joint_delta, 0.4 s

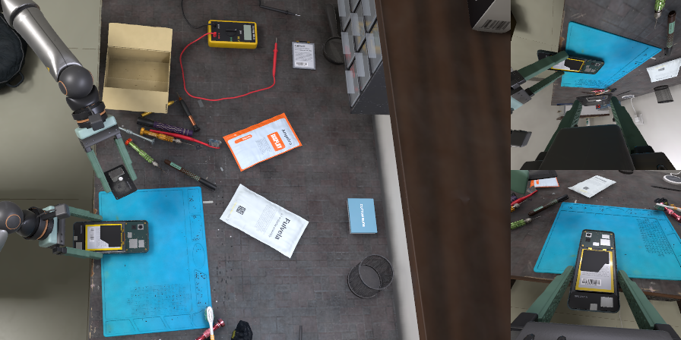R joints 53 48 -62 113 27 -71 -120, 560 -206 24, 74 3 -67, 4 -100 0, 77. L joints 88 11 -85 66 -85 39 -11, 611 -115 141, 39 -72 -58, 88 47 0, 49. Torso joints 199. Camera 652 -666 1574, 16 37 -91, 99 -5 16

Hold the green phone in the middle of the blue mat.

R511569497494622649337492 L470547461577428434574497
